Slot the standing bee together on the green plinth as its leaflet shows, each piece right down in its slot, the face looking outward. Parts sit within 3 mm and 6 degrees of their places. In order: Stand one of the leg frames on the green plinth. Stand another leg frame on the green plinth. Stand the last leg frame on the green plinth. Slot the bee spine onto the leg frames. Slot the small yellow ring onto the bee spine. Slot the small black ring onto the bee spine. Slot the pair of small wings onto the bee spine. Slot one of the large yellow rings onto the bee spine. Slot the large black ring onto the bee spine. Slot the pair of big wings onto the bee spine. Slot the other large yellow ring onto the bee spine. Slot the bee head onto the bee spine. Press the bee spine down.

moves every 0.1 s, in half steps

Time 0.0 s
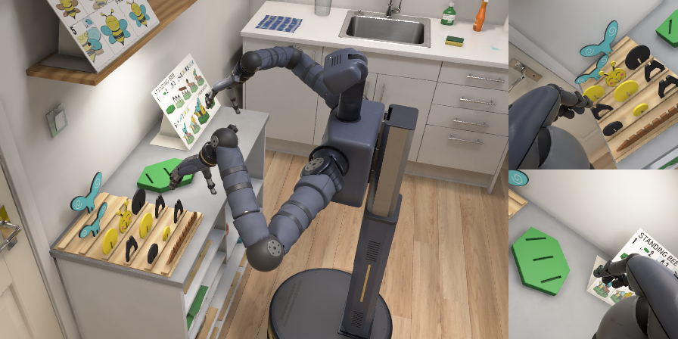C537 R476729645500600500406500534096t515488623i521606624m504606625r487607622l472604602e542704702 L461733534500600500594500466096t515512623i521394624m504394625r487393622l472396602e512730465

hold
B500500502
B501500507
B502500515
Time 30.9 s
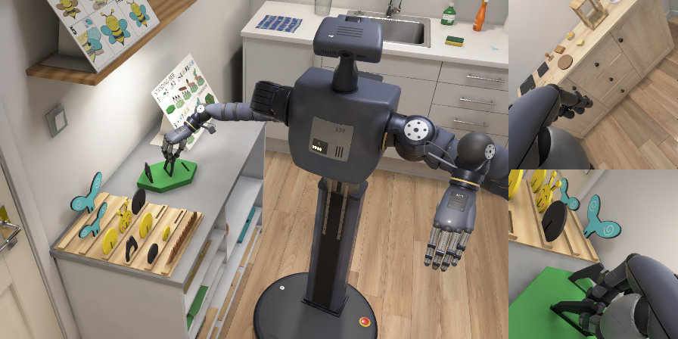C537 R424788646473595483426468441002t516537624i521555626m504554625r488552621l472551610e528735653 L604696441500600500546500589096t515512623i521394624m504394625r487393622l472396602e679694481

R497500494508502491500
R491500492512502490500
R491500492512500490500e486486512
R493498490511500488500e486492506
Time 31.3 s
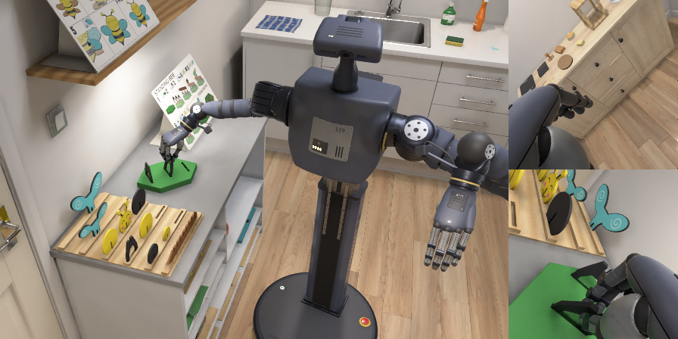C537 R423788645480598492423479440002t515537624i521555625m504554625r488551621l472551610e526732655 L604696441500600500546500589096t515512623i521394624m504394625r487393622l472396602e679694481

R493498490510502490500e486494506
R493500493510500490500e486494506
R493500493507500490500e483498503
R493500493505500491500e483500500
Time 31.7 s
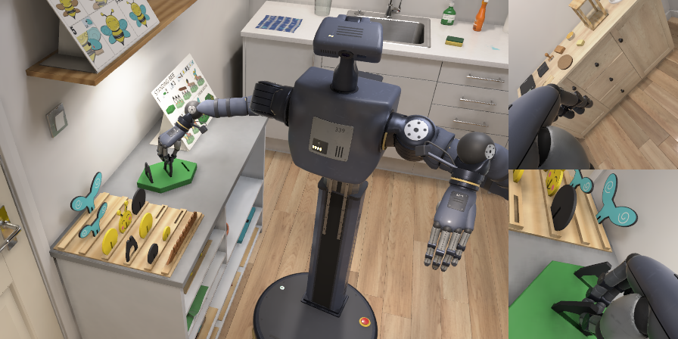C537 R422788643487599498421489439002t515537624i521555625m504554625r488551621l472551610e523731656 L604696441500600500546500589096t515512623i521394624m504394625r487393622l472396602e679694481

R493502493504500490500e483502500
R490504496503500489500e475504501
R489506500500500486500e470506499
R487510502500500489500e470512494
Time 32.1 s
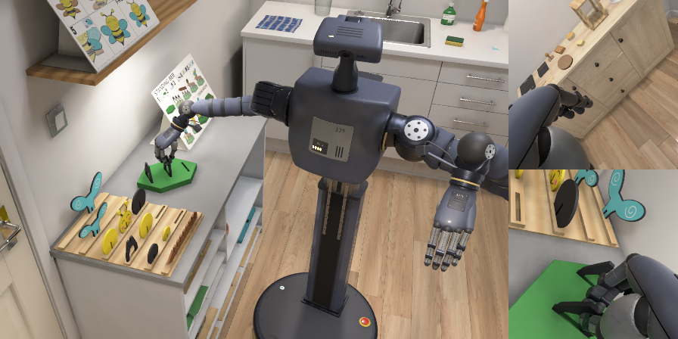C537 R420788643495600499421496439002t515537624i521555625m504554625r488551621l472551610e518731656 L604696441500600500546500589096t515512623i521394624m504394625r487393622l472396602e679694481

R489514500498500493500e479514491
R494510500e487510493
R500504500
R500502500501500499500
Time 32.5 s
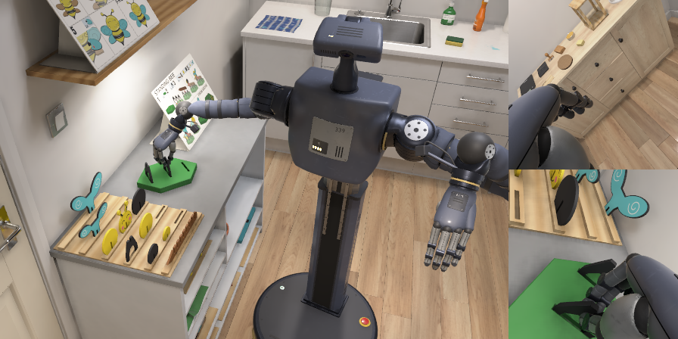C537 R419790643498600498421498439002t515537624i521555625m504554625r488551621l472551610e515733655 L604696440500600500546500589096t515512623i521394624m504394625r487393622l472396602e679694481

hold
hold
R500500500t499508497i500495498r500499500e503508494
Rt500503499i500498499m500499499r500499500e503514491
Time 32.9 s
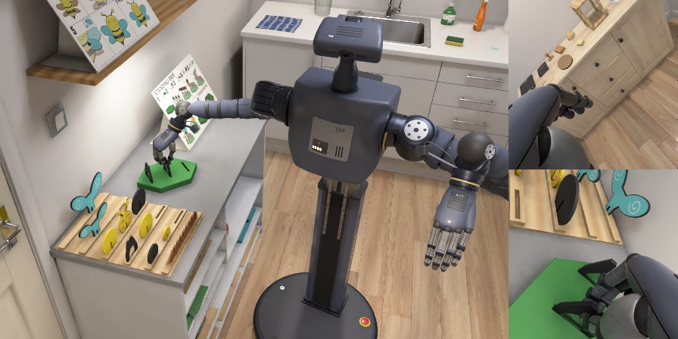C537 R419790642499600499421499439002t515537624i521555625m504554625r488552622l472551610e514734655 L604696441500600500546500589096t515512623i521394624m504394625r487393622l472396602e679694481

Rt500499500i500501500m500501500r500501500l500501500
Rt500498500i500502500m500503500r500502500l500503500
Rt500497500i500503500m500504500r500504500l500504500
Rt500496500i500504500m500505500r500505500l500505500
